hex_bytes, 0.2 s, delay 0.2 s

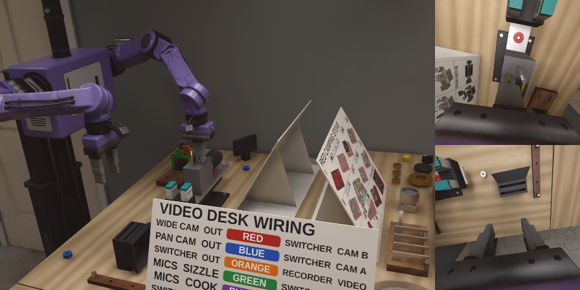R -341 504 1099, 0 100 0, -37 -1 -93, 54. L -97 574 1318, 1 100 0, -92 1 39, 3. Base. Camera 755, -3 37 93, 100 8 0

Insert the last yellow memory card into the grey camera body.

8008008008008008006C58087FA7E6800800800CFC800800800
